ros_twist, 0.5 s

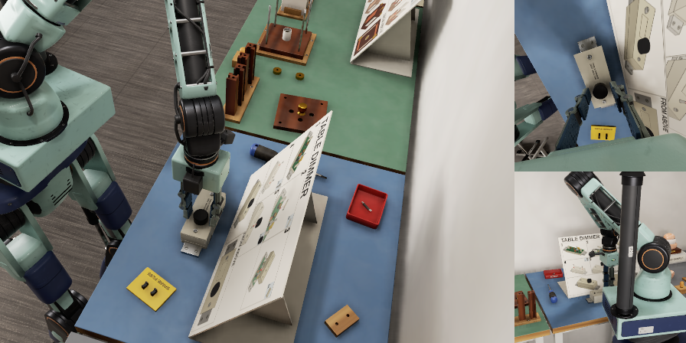R 384 65 913, -2 0 -100, 99 16 -2, 46. Base. Camera 710 -442 1750, -25 61 -76, 89 46 7

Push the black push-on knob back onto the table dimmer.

twist: {linear: {x: -0.019, y: -0.003, z: 0.100}, angular: {x: 0.00, y: 0.00, z: 0.00}}
gripper: {position: 0.046}
cmd_vel: {linear: {x: 0.000, y: 0.000}, angular: {z: 0.000}}
